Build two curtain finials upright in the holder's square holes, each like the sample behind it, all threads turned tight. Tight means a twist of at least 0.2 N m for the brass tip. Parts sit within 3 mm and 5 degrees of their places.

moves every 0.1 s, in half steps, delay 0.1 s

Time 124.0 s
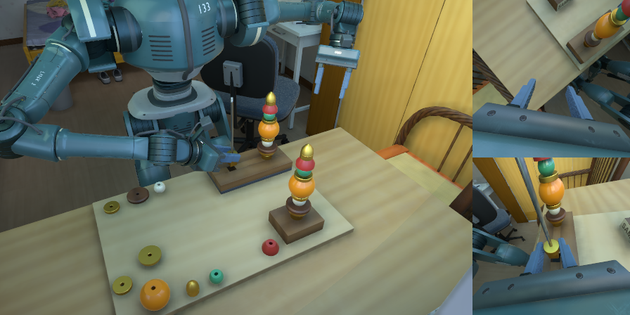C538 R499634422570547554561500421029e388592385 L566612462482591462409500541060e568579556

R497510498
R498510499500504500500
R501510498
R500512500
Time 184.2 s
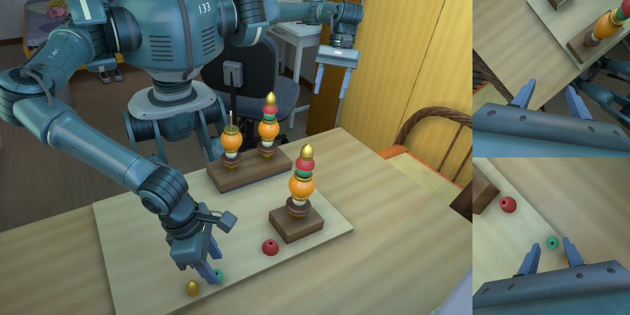C538 R491646343534594498493500400045e409569378 L566612462482591462409500541060e568579556

R498532499500500500474
R500516500
R500506500
R500502500
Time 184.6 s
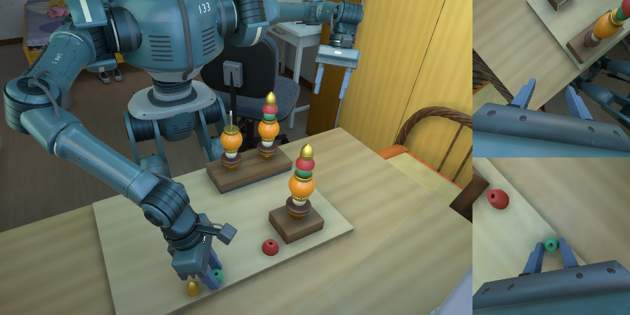C538 R491652343534594498493500400030e411573378 L566612462482591462409500541060e568579556

R500502500
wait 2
R501482503
R501460510
R503434530500504500500
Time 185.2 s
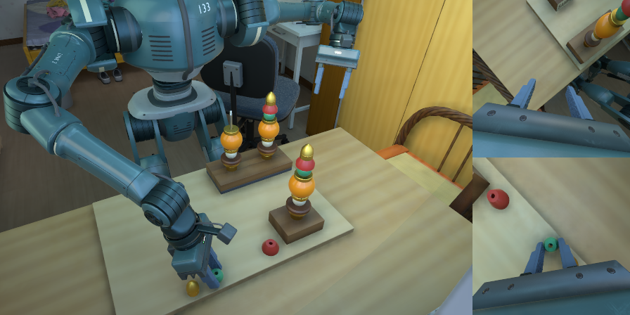C538 R491651343534594498493500400028e410573378 L566612462482591462409500541060e568579556

R502420558500508500500
R500414580500512500500
R495416591500514500500e464428508
R489422597502514501500e466430512
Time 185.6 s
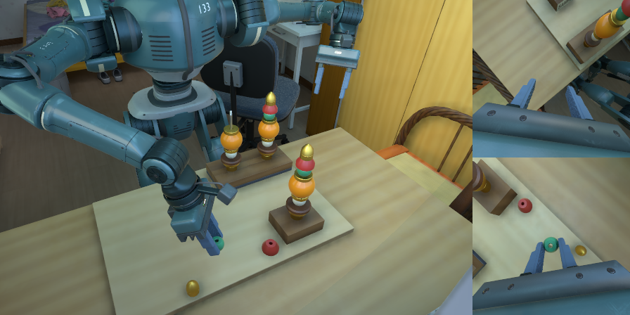C538 R491635354534594495488500401028e404561378 L566612462482591462409500541060e568579556

R486426602502512501500e472434515
R484430605502512501500
R483434607502514501500
R486438609500514500500
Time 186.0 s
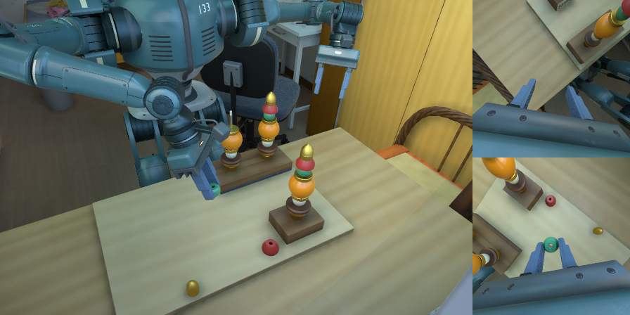C538 R488619375533594492478500402028e398547381 L566612462482591462409500541060e568579556

R490442614500514500500
R498446617502514501500e525442520
R508450616502514501500e542438524
R517456612500512500500e560440525
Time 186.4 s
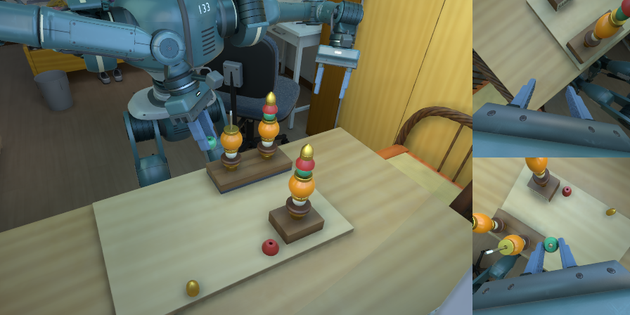C538 R486606399532594489468500405028e398535385 L566612462482591462409500541060e568579556

R524464605501512498500e567446528
R524474579503508499500e557460526
R518484551502504501500e539476520
R510490525
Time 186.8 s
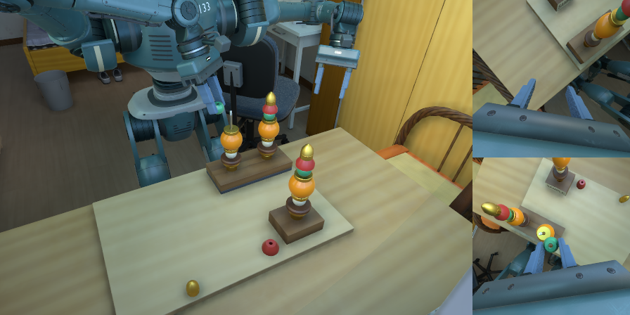C538 R490598420531594486460500408028e411524391 L566612462482591462409500541060e568579556

hold
hold
hold
hold
hold
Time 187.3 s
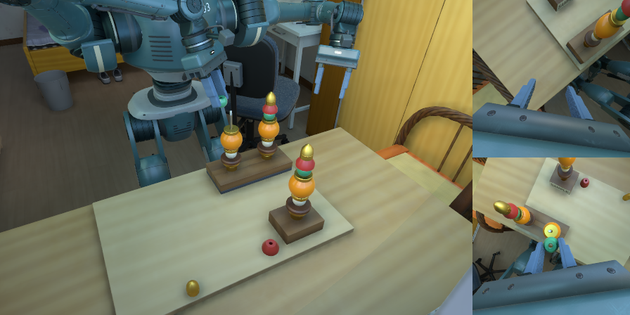C538 R491597423531594486459500409028e414522393 L566612462482591462409500541060e568579556

hold
R516502493
R530502486
R530504486
R521504489
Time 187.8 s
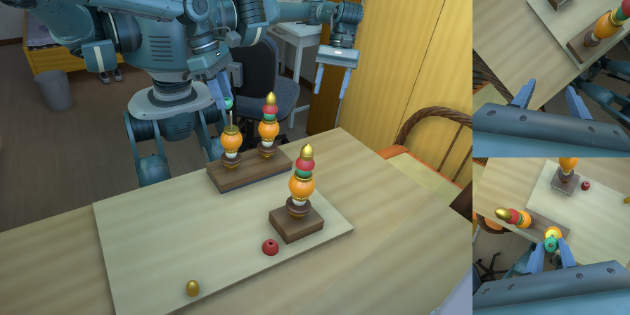C538 R495597421531594486459500409028e416523392 L566612462482591462409500541060e568579556

R509508496
R503514499
R500524500
R500534500
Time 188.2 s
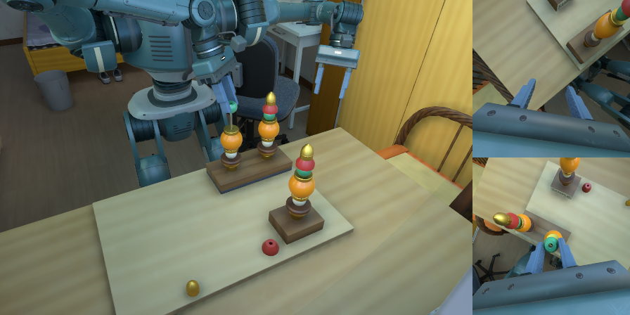C538 R497600421531594486459500409028e419524392 L566612462482591462409500541060e568579556

R500544500
R500550500
R500540500
R500526500
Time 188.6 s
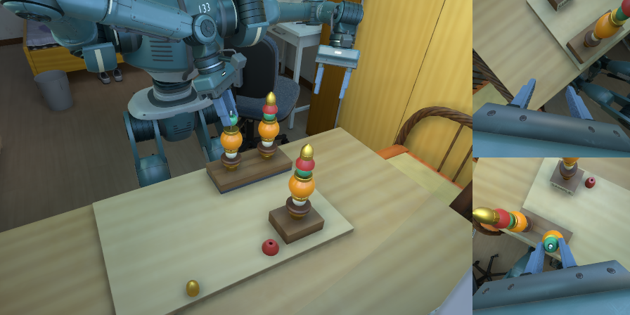C538 R497609421531594486459500409028e422528390 L566612462482591462409500541060e568579556

R500512500
hold
hold
R500500500500500500510
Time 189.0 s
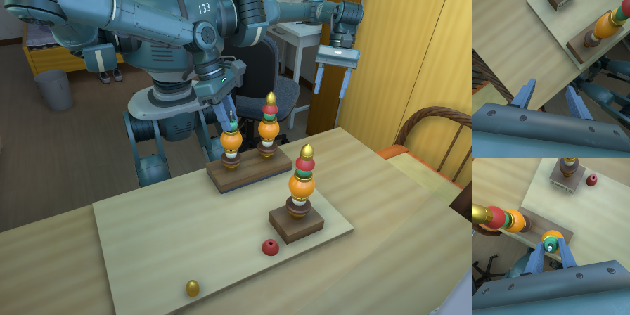C538 R497612421531594486459500409028e423530390 L566612462482591462409500541060e568579556

hold
hold
hold
R498498499
R491486504
